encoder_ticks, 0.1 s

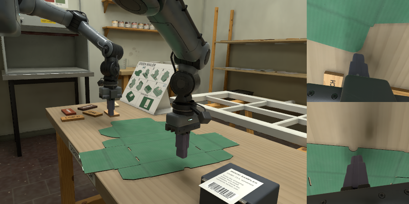R joints 73 47 -100 86 -66 -10 25, 486 -313 49, 0 0 -100, -98 -22 0, 0. L joints 80 36 -114 100 -62 -13 67, 424 196 48, 0 0 -100, -100 -9 0, 0. Torso joints 489. Camera 124 -830 339, 44 87 -22, 89 -45 2
2875,2585,910,3023,1296,1935,2329,0,2962,2461,748,3189,1345,1902,2814,0,489

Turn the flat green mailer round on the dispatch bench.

2853,2656,912,3097,1313,1908,2347,0,2973,2468,726,3149,1370,1929,2641,1,490
